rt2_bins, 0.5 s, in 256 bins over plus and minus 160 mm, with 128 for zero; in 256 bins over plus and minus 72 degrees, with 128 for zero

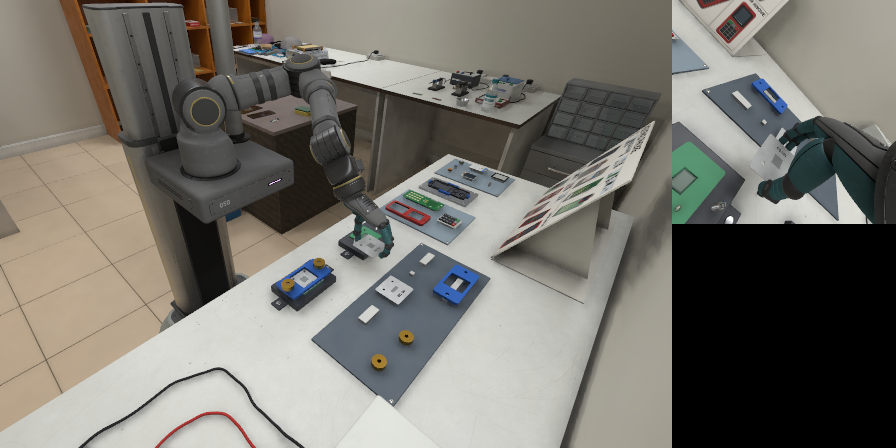R 529 75 864, 3 1 -100, 100 -2 3, 54, tips 13 6 104, 20 73 106, 5 73 105. Base. Camera 830 -397 1315, -52 62 -59, 74 67 4

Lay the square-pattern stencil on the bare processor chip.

0 91 169 116 128 127 129 93 128 128 128 128 128 128 128 128 128 128 128 128
